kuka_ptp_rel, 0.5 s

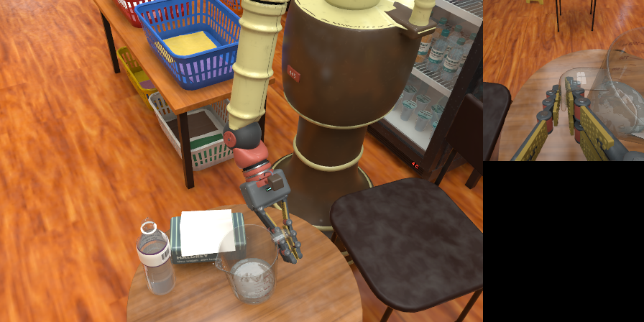R joints -28 52 34 79 100 43 23, 508 458 722, -4 73 -68, 100 1 -5, 8. Torso joints 264. Camera 859 843 1503, -36 -62 -70, -87 49 1

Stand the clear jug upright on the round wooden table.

PTP_REL {A1 -1.53, A2 6.99, A3 1.62, A4 -7.20, A5 3.91, A6 -1.48, A7 -7.34}
GRIP(0.0)
